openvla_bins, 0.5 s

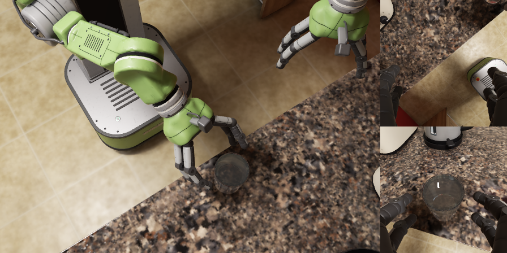R 59 68 788, 57 69 44, -66 71 -25, 91, tips 18 -54 147, 18 52 147, -18 52 147, -18 -52 147. L 250 -126 771, 2 49 87, -99 -14 9, 126, tips 18 74 147, 18 -74 147, -18 -74 147, -18 74 147. Camera 855, 0 -34 -94

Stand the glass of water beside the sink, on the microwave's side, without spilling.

139 142 139 128 128 128 159 128 132 128 128 125 128 128 125 128 128 131 128 128 128 128 128 128 128 255 128 128 128 128 128 128 128 128 128 128 128 128
